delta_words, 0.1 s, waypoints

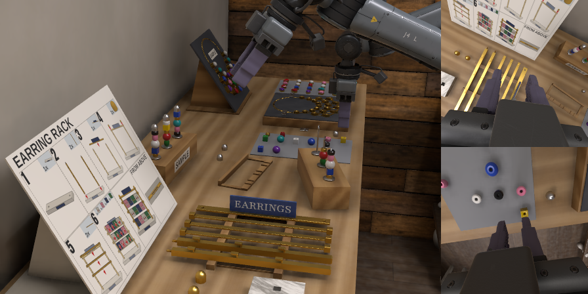R 339 584 1699, 0 100 0, 20 0 98, 24. L 41 328 1214, -57 82 -3, -5 -1 100, 40. Base. Camera 655, 0 36 93, 100 -1 0

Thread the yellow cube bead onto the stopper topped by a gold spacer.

R right 7 down 26 away 17 cw 1 L up 1 tipaway 0 B500500500
